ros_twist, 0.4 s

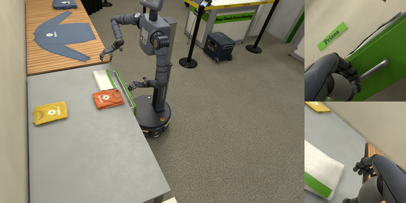R 425 -183 917, 25 -1 -97, 97 0 25, 65, tips 15 7 125, 21 87 125, 4 87 125, -13 87 122, -28 89 109. L 276 72 720, 82 0 -57, -57 1 -82, 5, tips 15 -38 123, 20 -57 124, 3 -58 124, -13 -58 122, -28 -57 109. Base. Camera 784 1495 2026, -34 -63 -69, -91 40 8

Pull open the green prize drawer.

right_twist: {linear: {x: 0.000, y: 0.000, z: 0.000}, angular: {x: 0.00, y: 0.00, z: 0.00}}
right_gripper: {position: 0.065}
right_thumb: {thumb_x: 0.000, thumb_y: 0.000, thumb_z: 0.000}
right_index: {index_x: 0.000, index_y: 0.000, index_z: 0.000}
right_middle: {middle_x: 0.000, middle_y: 0.000, middle_z: 0.000}
right_ring: {ring_x: 0.000, ring_y: 0.000, ring_z: 0.000}
right_little: {little_x: 0.000, little_y: 0.000, little_z: 0.000}
left_twist: {linear: {x: 0.000, y: 0.000, z: 0.000}, angular: {x: 0.00, y: 0.00, z: 0.00}}
left_gripper: {position: 0.000}
left_thumb: {thumb_x: 0.000, thumb_y: 0.000, thumb_z: 0.000}
left_index: {index_x: 0.000, index_y: 0.000, index_z: 0.000}
left_middle: {middle_x: 0.000, middle_y: 0.000, middle_z: 0.000}
left_ring: {ring_x: 0.000, ring_y: 0.000, ring_z: 0.000}
left_little: {little_x: 0.000, little_y: 0.000, little_z: 0.000}
cmd_vel: {linear: {x: -0.067, y: 0.000}, angular: {z: -0.003}}
